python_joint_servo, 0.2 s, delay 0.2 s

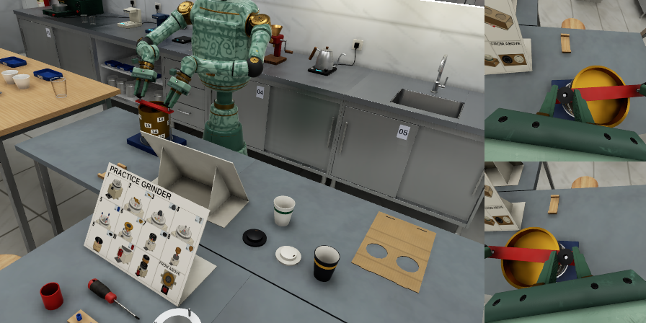R joints 58 25 -61 92 58 -86 -113, 591 -97 248, 58 15 -80, 26 -97 1, 28. L joints 66 28 -74 92 60 -78 -108, 591 91 247, 59 -17 -79, -27 -96 0, 29. Torso joints 435. Base. Camera 1790 1215 939, -73 -43 -52, -54 84 5
right.servo_j([1.004, 0.437, -1.073, 1.604, 1.020, -1.507, -1.973])
right.gripper.move(0.028)
left.servo_j([1.150, 0.487, -1.299, 1.602, 1.049, -1.361, -1.885])
left.gripper.move(0.029)
torso.move(0.435)
base.move(0.000, 0.000, 0.000)

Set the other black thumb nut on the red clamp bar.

right.servo_j([0.990, 0.433, -1.081, 1.587, 0.993, -1.476, -1.984])
right.gripper.move(0.018)
left.servo_j([1.137, 0.482, -1.305, 1.585, 1.028, -1.338, -1.893])
left.gripper.move(0.000)
